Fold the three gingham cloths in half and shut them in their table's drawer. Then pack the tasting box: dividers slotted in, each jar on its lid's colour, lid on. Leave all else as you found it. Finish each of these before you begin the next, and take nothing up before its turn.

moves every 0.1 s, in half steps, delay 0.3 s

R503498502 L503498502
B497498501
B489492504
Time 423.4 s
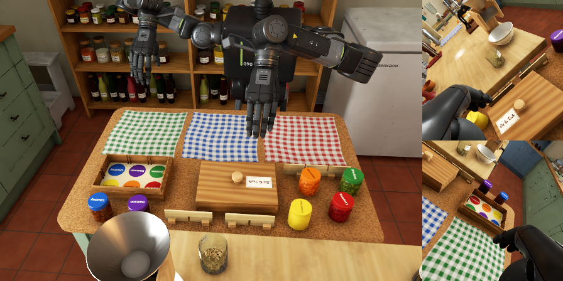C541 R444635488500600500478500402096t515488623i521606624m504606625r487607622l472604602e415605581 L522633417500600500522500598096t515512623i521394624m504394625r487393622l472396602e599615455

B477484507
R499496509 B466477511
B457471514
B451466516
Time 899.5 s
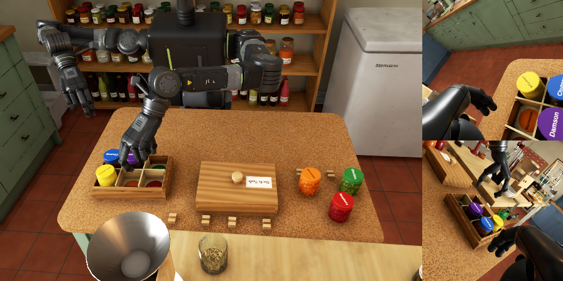C541 R393652462510598482545479413063t515508625i524585626m507586626r490540566l478539560e337626556 L447654404500600500567500574066t515494624i524412625m507413625r490460566l479461559e533619453

L594496497501486498500i500499500
L594496497501486498500t500502500i500498500m500499500e569498522
L594496497501486498500i500499500
L592496496500488500500i500499500m500498500
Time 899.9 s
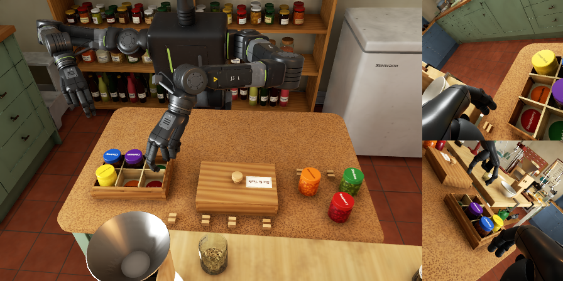C541 R393652462510598482545479413063t515508625i524585626m507586626r490540566l478539560e337625556 L464653403500600500561501580069t515495624i524411625m507411625r490460566l479461559e548619456

L592496496500488500500i500499500
L594498497500488500500
L594498497500488500500
L594498497500488500500e555504532
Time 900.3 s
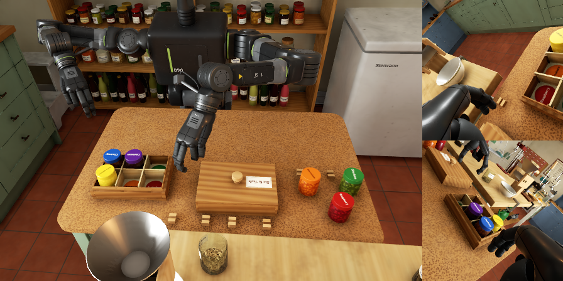C541 R393652462510598482545479413063t515508625i524585626m507586626r490540566l478539560e337625557 L481652402500600500553500585072t515497624i524409626m507409625r490460566l479461559e561620460

L594498497500488500500e557500538
L595500498500488500500
L596502497500488500500
L596502497501486498500
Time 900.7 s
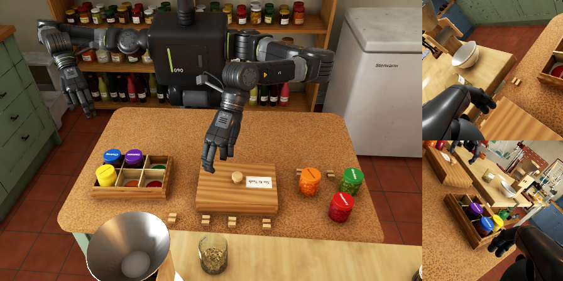C541 R393652462510598482545479413063t515508625i524585626m507586626r490540566l478539560e337625557 L499652401500600500546500589073t515497624i524409626m507409625r490460566l479461559e572622466

L594504497501486498500
L594504497500486500500
L594506497500488500500
L592506496500490500500
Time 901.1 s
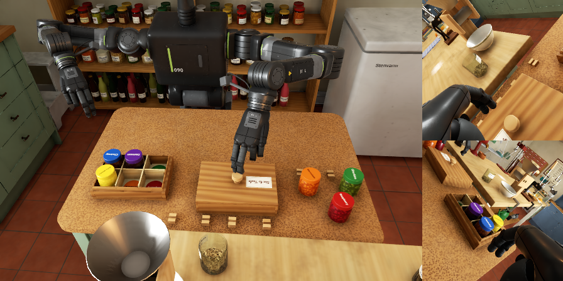C541 R393652462510598482545479413063t515508625i524585626m507586626r490540566l478539560e337625556 L517653400500600500539500592073t515497624i524409626m507409625r490460566l479461559e582623473

L591506498500490500500e533506537
L589508497500492500500e530506535
L585508496500492500500e527506533
L582512497e522510528
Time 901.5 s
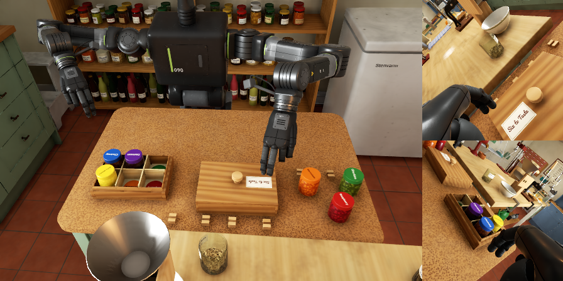C541 R393652462510598482545479413063t515508625i524585626m507586626r490540566l478539560e337625556 L534655400500600500532500595073t515497624i524409626m507409625r490460566l479461559e590626480

L581516499e521510527
L574528499
L562546499
L543558499
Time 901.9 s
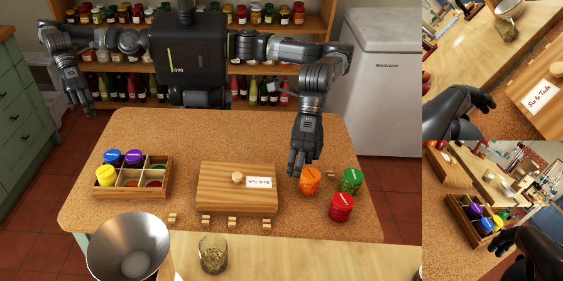C541 R393652462510598482545479413063t515508625i524585626m507586626r490540566l478539560e337625556 L548656399500600500527500596073t515497624i524409626m507409625r490460566l479461559e595627487

L522556499
L504538500
L499520502
L499504502
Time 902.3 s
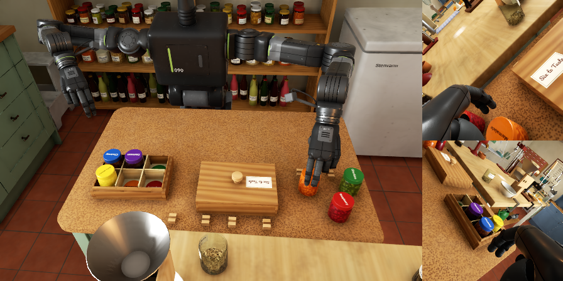C541 R393652462510598482545479413063t515508625i524585626m507586626r490540566l478539560e337625556 L561666398500600500527500596073t515497624i524409626m507409625r490460566l479461559e598630492

hold
hold
hold
hold
hold
